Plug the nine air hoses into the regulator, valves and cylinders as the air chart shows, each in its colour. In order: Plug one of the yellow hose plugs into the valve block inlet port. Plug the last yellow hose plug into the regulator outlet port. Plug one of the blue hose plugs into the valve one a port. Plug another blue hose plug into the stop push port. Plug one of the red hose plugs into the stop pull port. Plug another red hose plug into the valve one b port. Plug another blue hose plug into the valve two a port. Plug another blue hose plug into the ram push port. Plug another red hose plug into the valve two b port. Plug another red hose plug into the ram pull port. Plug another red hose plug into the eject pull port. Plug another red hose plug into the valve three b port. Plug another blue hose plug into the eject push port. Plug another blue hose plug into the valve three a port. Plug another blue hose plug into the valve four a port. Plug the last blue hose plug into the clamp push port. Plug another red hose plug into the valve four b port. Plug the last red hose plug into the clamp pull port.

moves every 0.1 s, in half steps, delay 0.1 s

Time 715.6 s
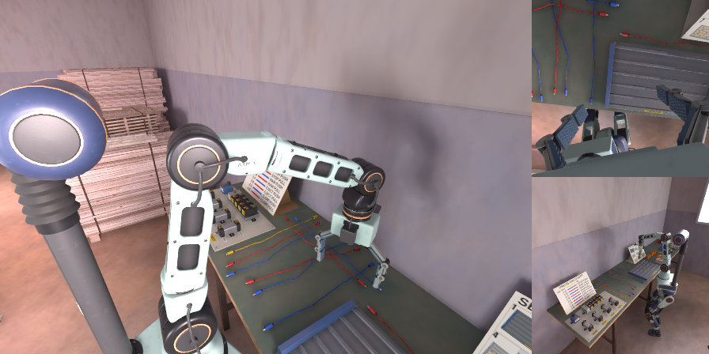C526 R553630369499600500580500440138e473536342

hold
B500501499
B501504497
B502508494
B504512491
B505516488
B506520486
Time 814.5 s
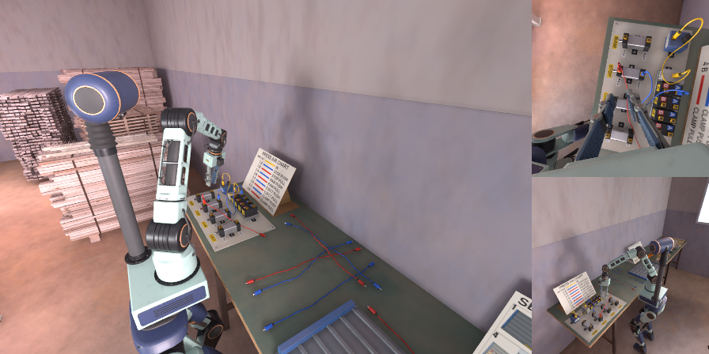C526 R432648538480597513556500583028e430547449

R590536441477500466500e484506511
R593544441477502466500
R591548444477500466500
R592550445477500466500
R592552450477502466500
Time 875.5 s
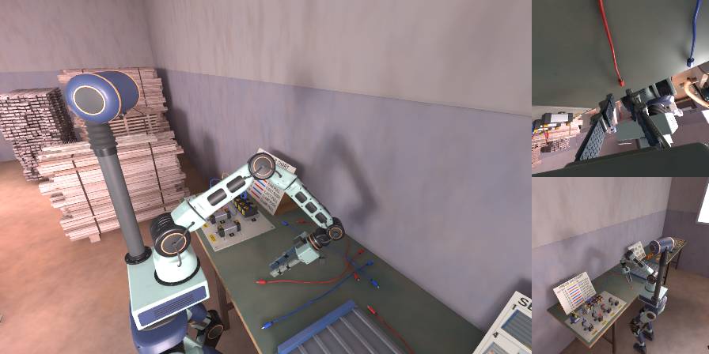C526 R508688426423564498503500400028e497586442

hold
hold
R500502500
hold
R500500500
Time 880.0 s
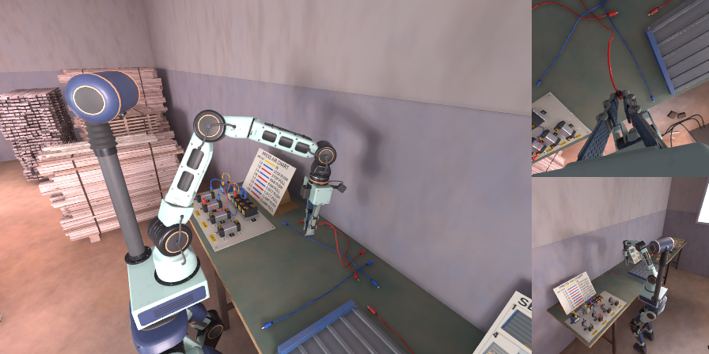C526 R541633426495600499524500403013e458545429

R572410499509504463500
R572410503509504463500
R568408505508502462500
R563406509507502464500
R559406516507504467500
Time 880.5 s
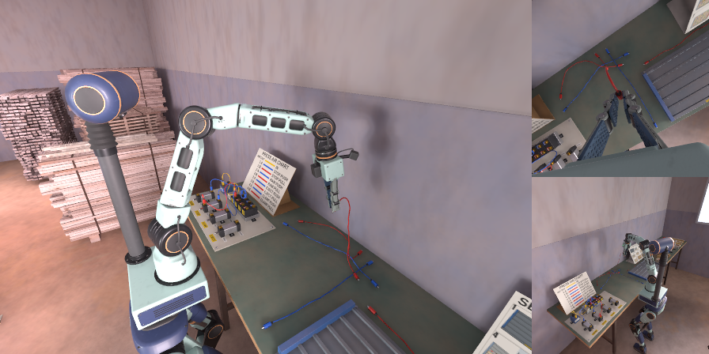C526 R560609427528596506522500402013e452541422

R555402521506504468500
R549402527507502471500
R543400533507500471500
R537402538505500474500
R532400542505502477500
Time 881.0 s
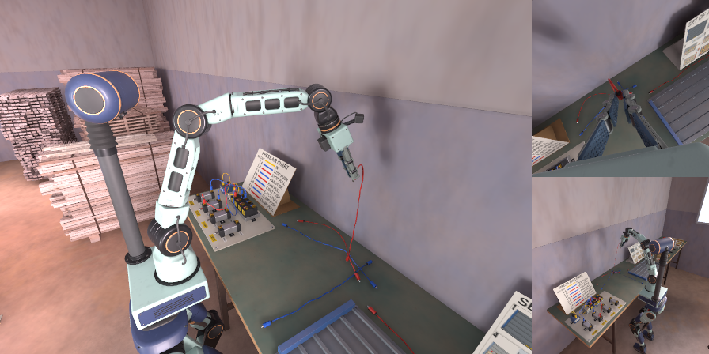C526 R573582435552585510520500402013e450540422

R532402547504504479500e509506520
R529408547504504479500e514510526
R529416544503506481500e520514525
R527428536503508485500e525516523
R522446528502510489500
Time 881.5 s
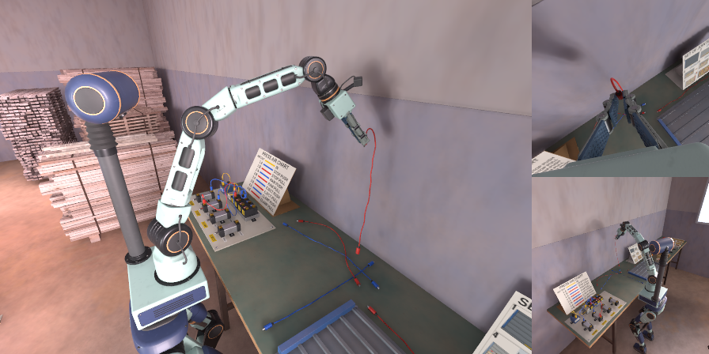C526 R580558446566574509514500401013e455544428

R516464520503510492500
R510480511500506496500
R505490503499502497500
hold
hold
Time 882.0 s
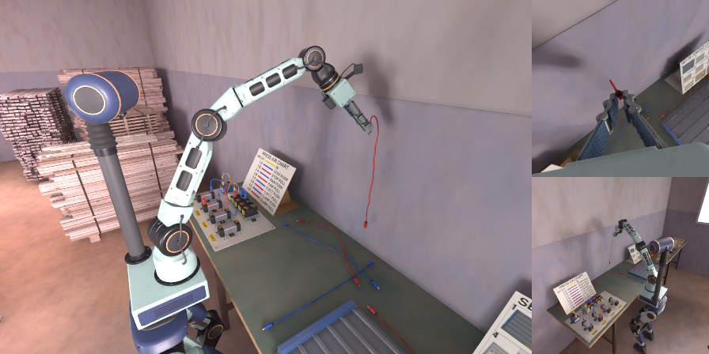C526 R583553449569572506510500400012e459546431

hold
hold
hold
hold
hold
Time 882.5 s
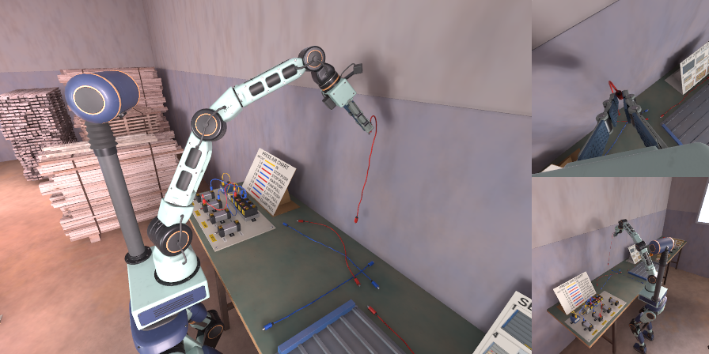C526 R583553449569572507510500400012e459546430

hold
hold
hold
hold
hold
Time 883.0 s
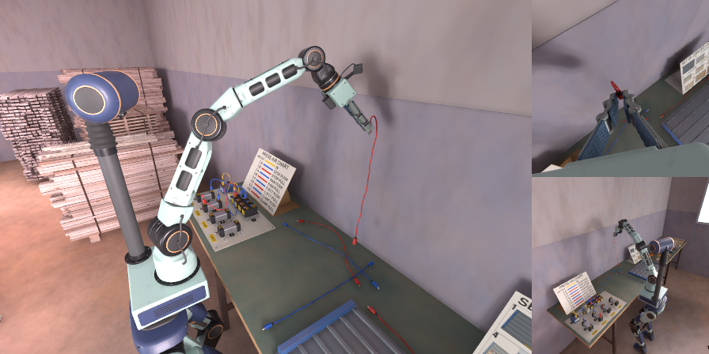C526 R583553449569572507510500400012e459546430

hold
hold
hold
hold
hold
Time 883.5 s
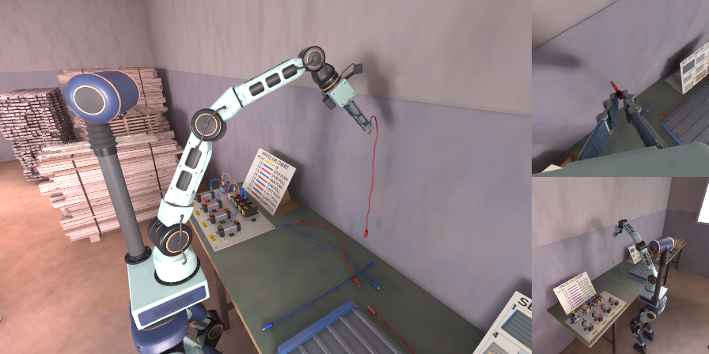C526 R583553449569572507510500400012e459546430

hold
hold
hold
hold
hold
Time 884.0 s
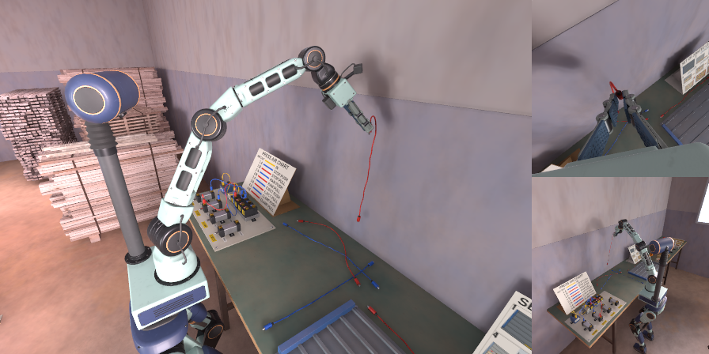C526 R583553449569572507510500400012e459546430

hold
hold
hold
hold
hold
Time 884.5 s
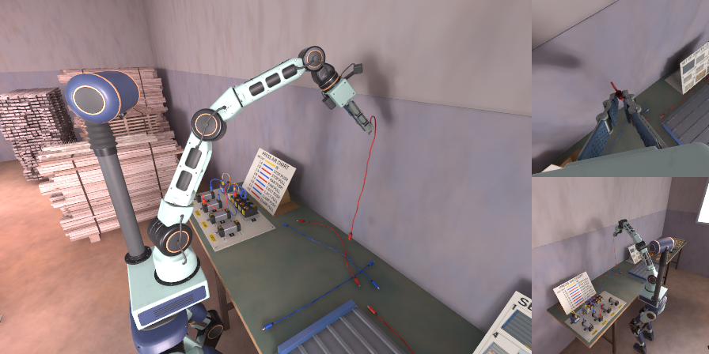C526 R583553449569572507510500400012e459546430

hold
hold
hold
hold
hold
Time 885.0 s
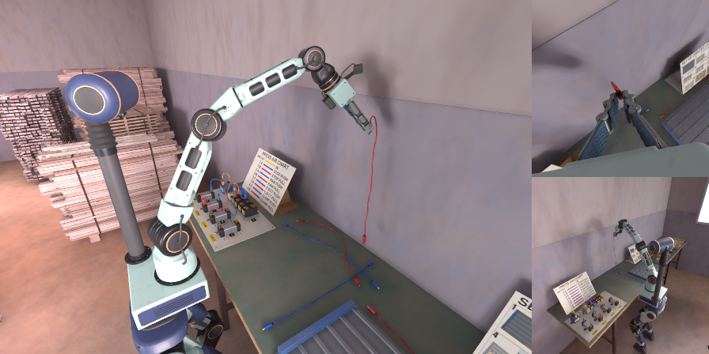C526 R583553449569572507510500400012e459546430

hold
hold
hold
hold
hold
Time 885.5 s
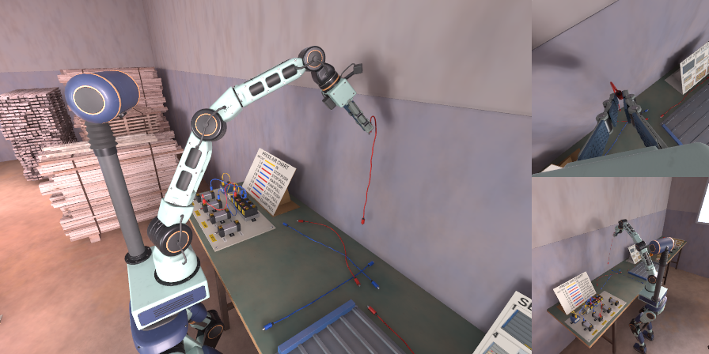C526 R583553449569572507510500400012e459546430

hold
hold
hold
hold
hold
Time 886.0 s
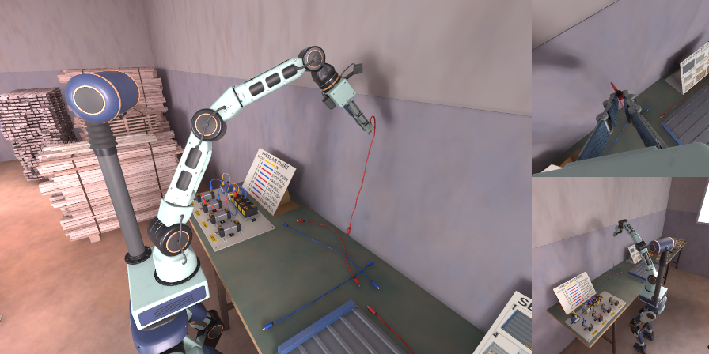C526 R583553449569572507510500400012e459546430

hold
hold
hold
hold
hold
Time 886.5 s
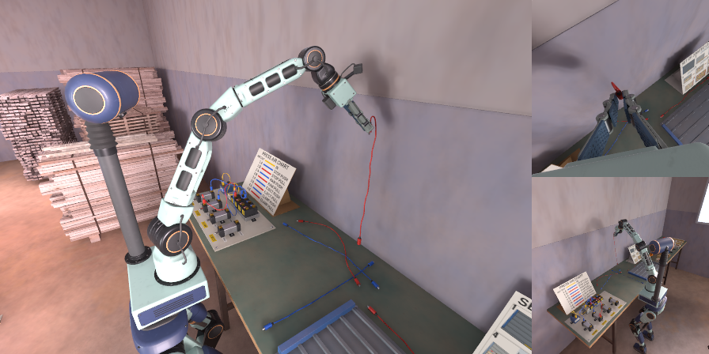C526 R583553449569572507510500400012e459546430

hold
hold
hold
hold
hold
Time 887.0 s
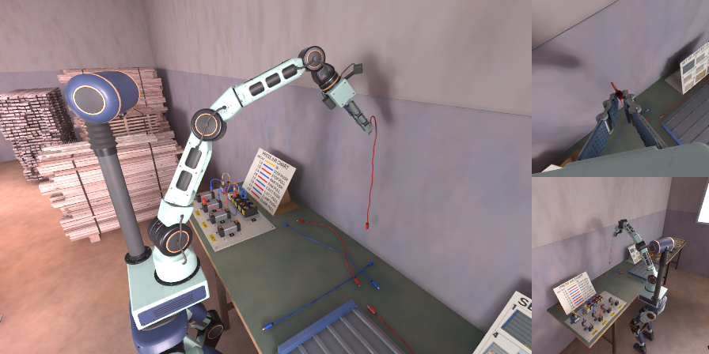C526 R583553449569572507510500400012e459546430

hold
hold
hold
hold
hold
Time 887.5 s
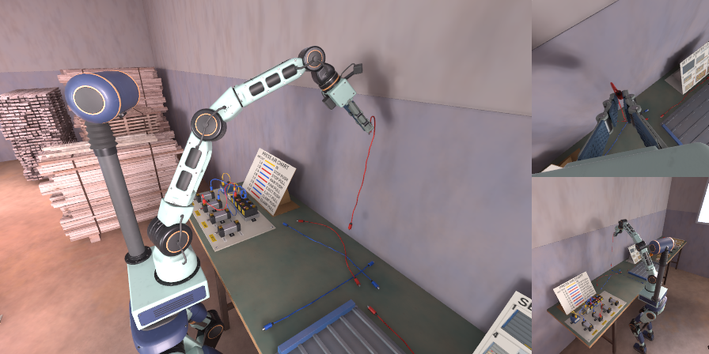C526 R583553449569572507510500400012e459546430

hold
hold
hold
hold
hold
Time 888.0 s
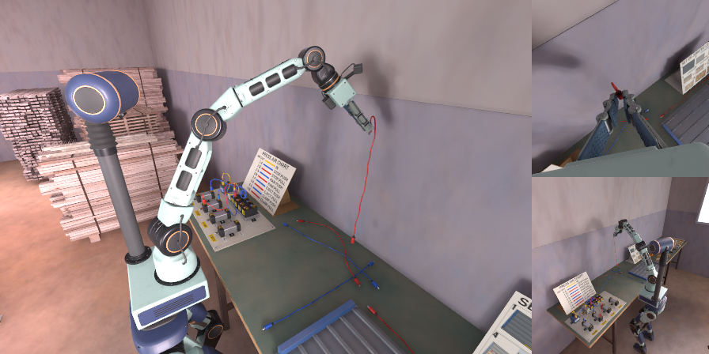C526 R583553449569572507510500400012e459546430

hold
hold
hold
hold
hold
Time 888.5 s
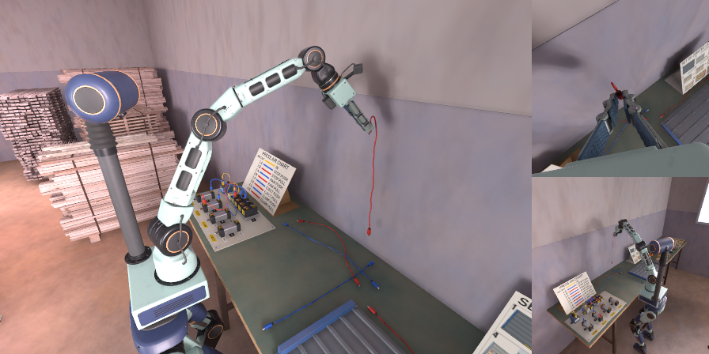C526 R583553449569572507510500400012e459546430

hold
hold
hold
hold
hold
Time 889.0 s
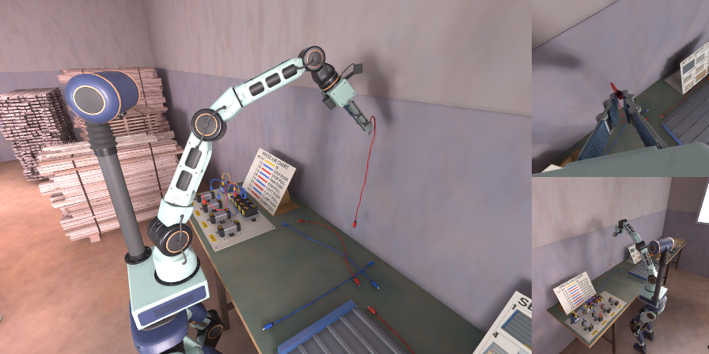C526 R583553449569572507510500400012e459546430

hold
hold
hold
hold
hold
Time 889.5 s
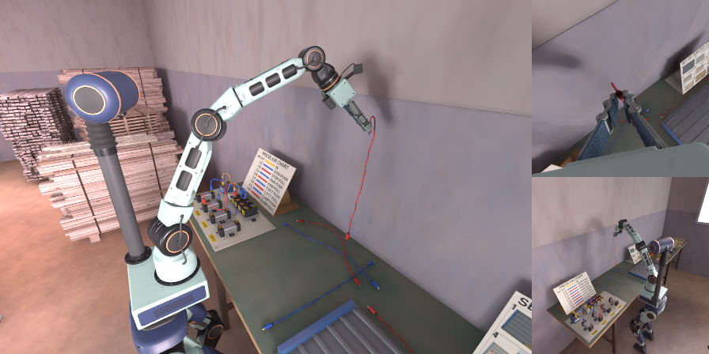C526 R583553449569572507510500400012e459546430

hold
hold
hold
hold
hold
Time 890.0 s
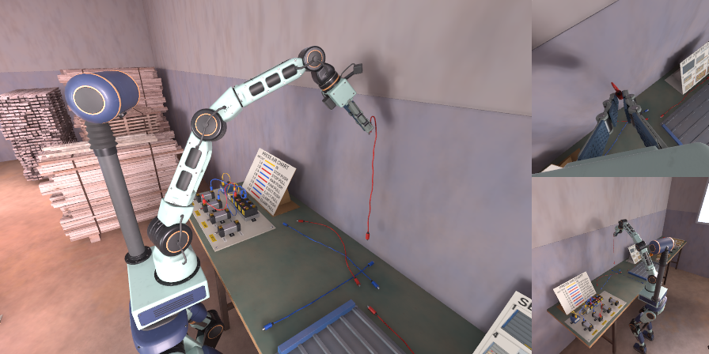C526 R583553449569572507510500400012e459546430

hold
hold
hold
hold
hold
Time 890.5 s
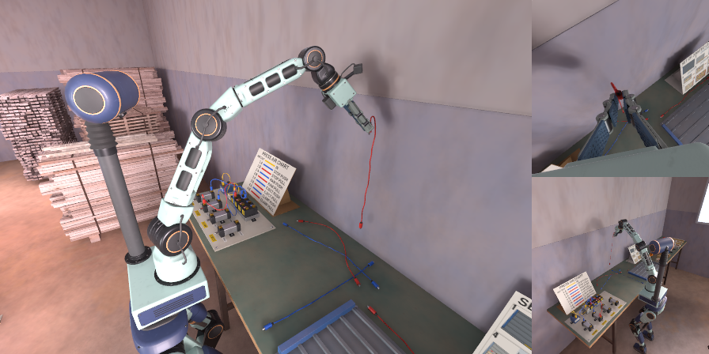C526 R583553449569572507510500400012e459546430

hold
hold
hold
hold
hold
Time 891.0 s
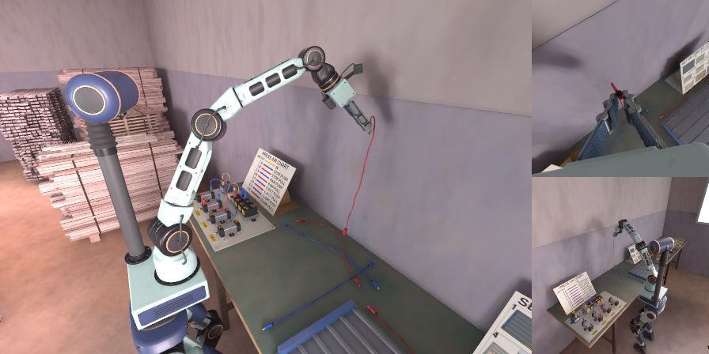C526 R583553449569572507510500400012e459546430

hold
hold
hold
hold
hold
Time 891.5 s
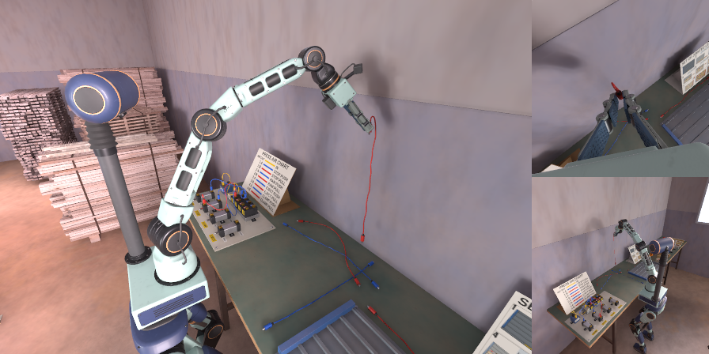C526 R583553449569572507510500400012e459546430

hold
hold
hold
hold
hold
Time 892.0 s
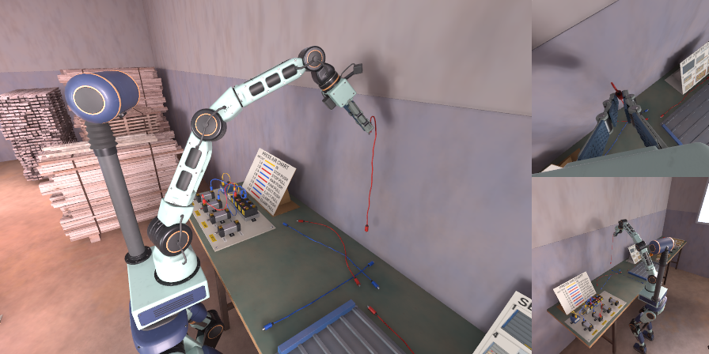C526 R583553449569572507510500400012e459546430

hold
hold
hold
hold
hold
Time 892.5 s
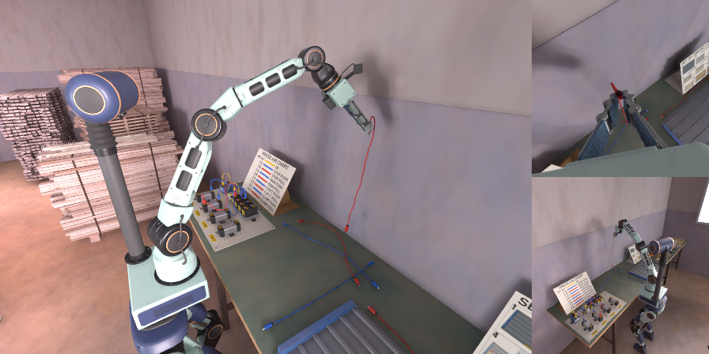C526 R583553449569572507510500400012e459546430

hold
hold
hold
hold
hold
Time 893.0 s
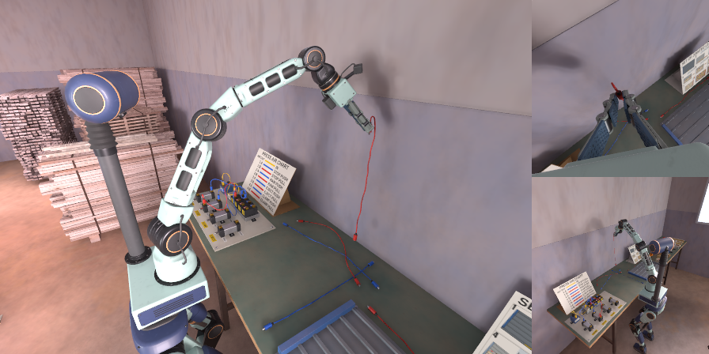C526 R583553449569572507510500400012e459546430

hold
hold
hold
hold
hold
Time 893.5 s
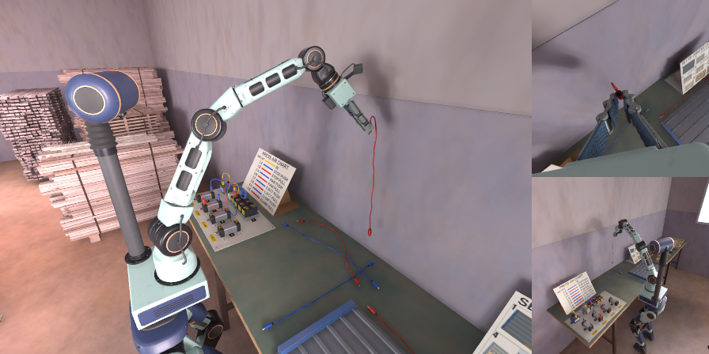C526 R583553449569572507510500400012e459546430

hold
hold
hold
hold
hold
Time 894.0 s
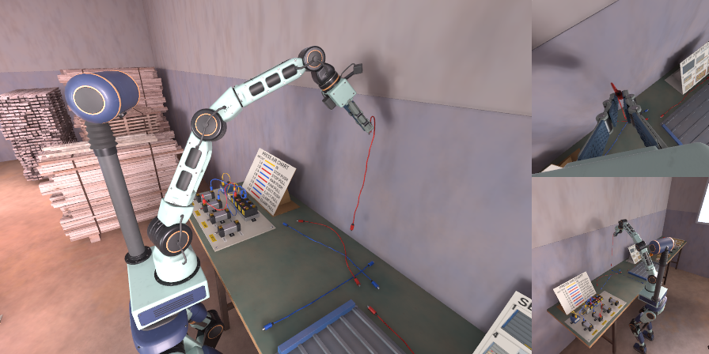C526 R583553449569572507510500400012e459546430

hold
hold
hold
hold
hold
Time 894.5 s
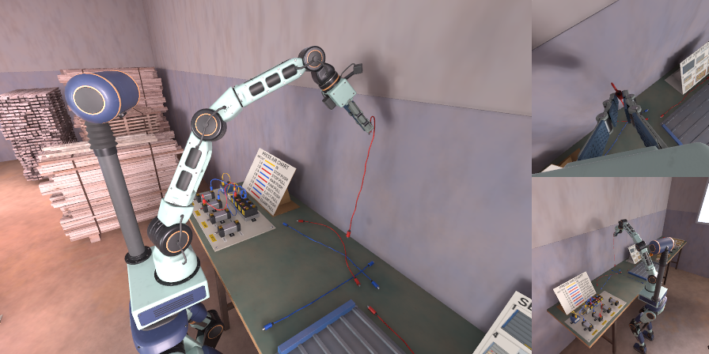C526 R583553449569572507510500400012e459546430

hold
hold
hold
hold
hold
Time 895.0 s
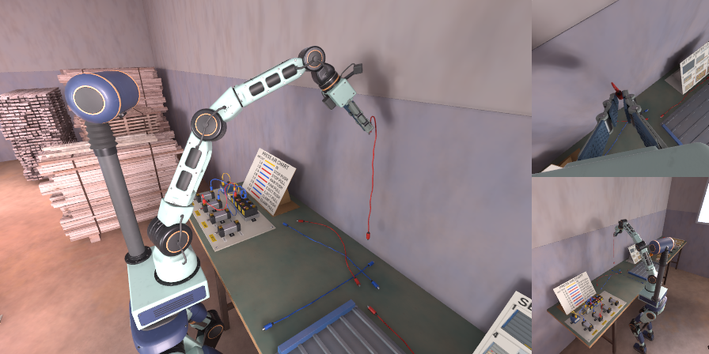C526 R583553449569572507510500400012e459546430

hold
hold
hold
hold
hold
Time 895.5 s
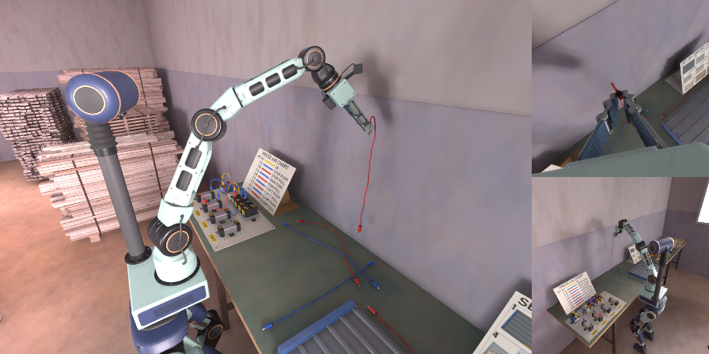C526 R583553449569572507510500400012e459546430

hold
hold
hold
hold
hold
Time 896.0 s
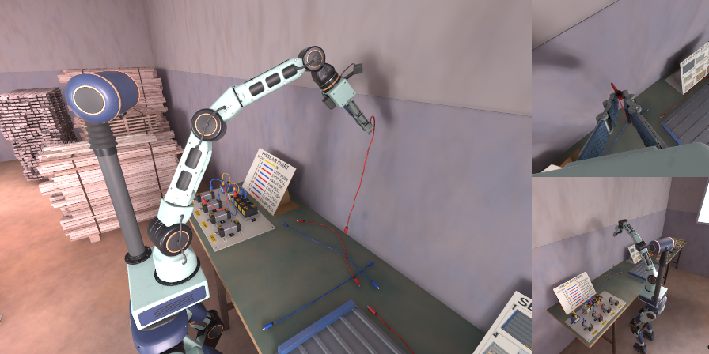C526 R583553449569572507510500400012e459546430

hold
hold
hold
hold
hold
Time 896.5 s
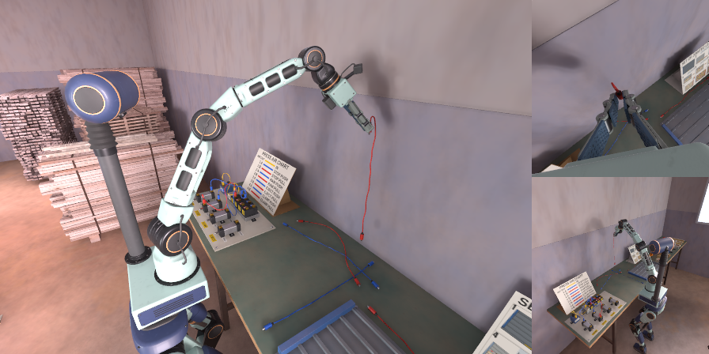C526 R583553449569572507510500400012e459546430

hold
hold
hold
hold
hold
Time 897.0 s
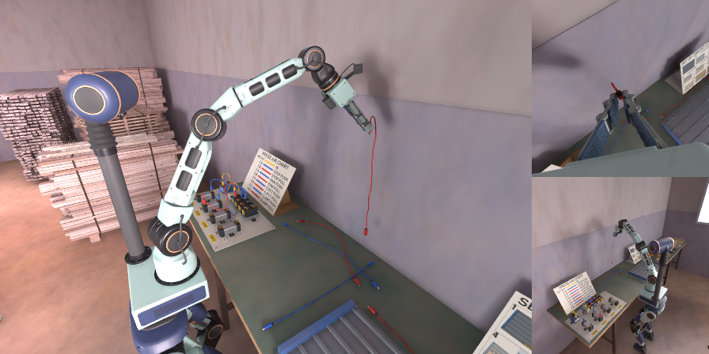C526 R583553449569572507510500400012e459546430

hold
hold
hold
hold
hold
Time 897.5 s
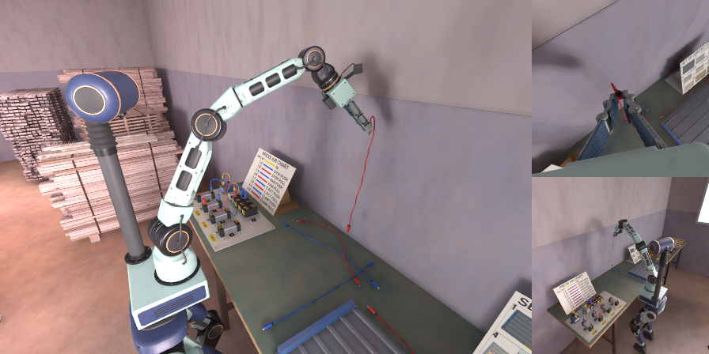C526 R583553449569572507510500400012e459546430

hold
hold
hold
hold
hold
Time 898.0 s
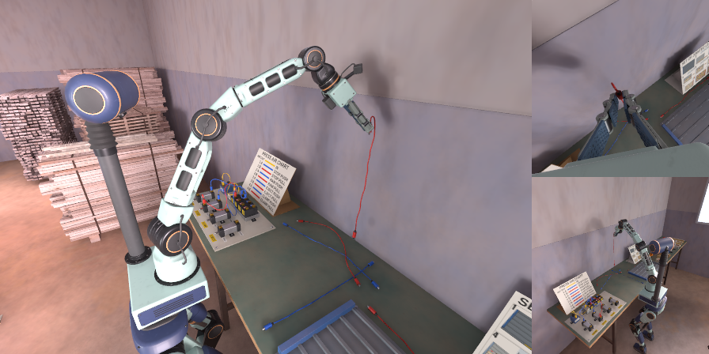C526 R583553449569572507510500400012e459546430

hold
hold
R496500500
R478510498499496502500
R456524495500492504500
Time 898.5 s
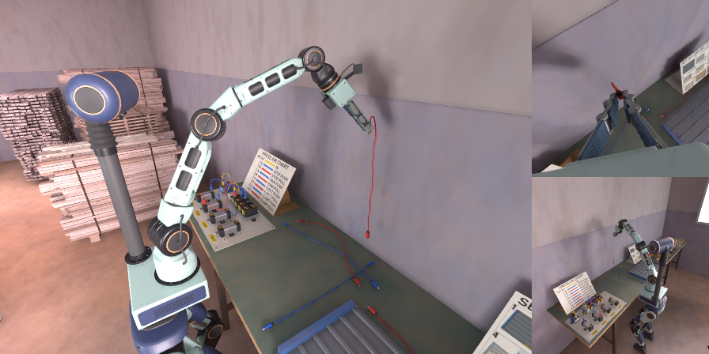C526 R581554449569572507511499401012e456544430

R435540494499488516500
R424554492497484527500
R423562491493484533500
R422560493492484535500
R422562495492482535500
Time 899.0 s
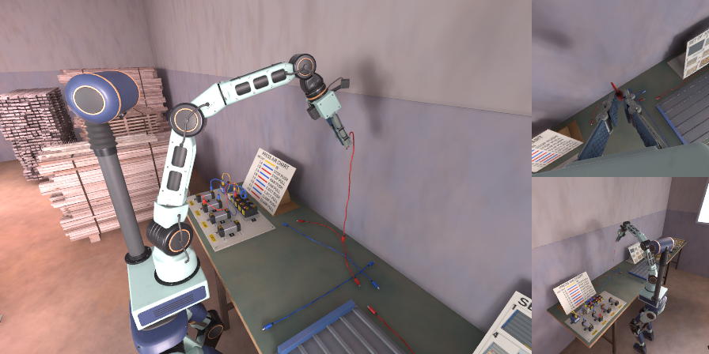C526 R562568447550586512524500403013e446539423

R426564497490482534500
R427568506488480533500
R427572517489480531500
R429576528490478527500
R434578536490478522500
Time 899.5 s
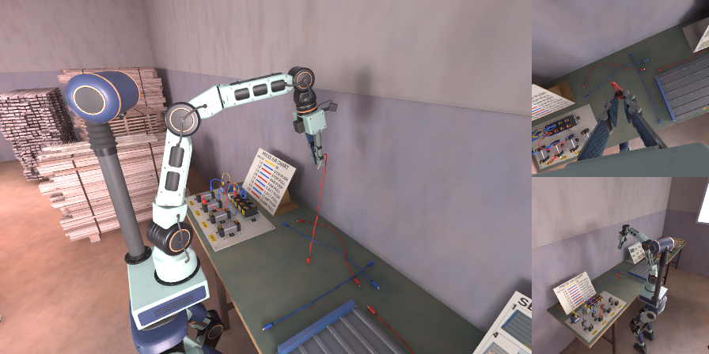C526 R542586450523597511542500409013e443538421

R439580547491478518500
R447578554491478513500
R451578561495476508500
R458576566497478505500
R463574569500480504500
